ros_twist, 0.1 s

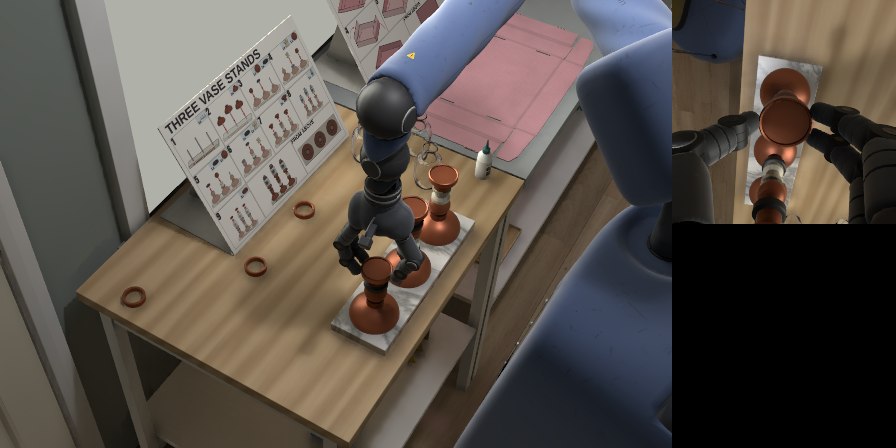R 533 -74 160, -1 0 -100, 92 39 -1, 49, tips 0 -36 177, 15 36 178, -15 35 178. Base. Camera -178 660 1399, 50 -45 -74, -66 -75 1

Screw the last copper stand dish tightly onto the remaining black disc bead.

twist: {linear: {x: 0.000, y: 0.000, z: 0.000}, angular: {x: 0.01, y: 0.00, z: 0.25}}
gripper: {position: 0.053}
thumb: {thumb_x: 0.000, thumb_y: -0.010, thumb_z: 0.000}
index: {index_x: 0.000, index_y: 0.013, index_z: 0.000}
middle: {middle_x: 0.000, middle_y: 0.013, middle_z: 0.000}
cmd_vel: {linear: {x: 0.000, y: 0.000}, angular: {z: 0.00}}
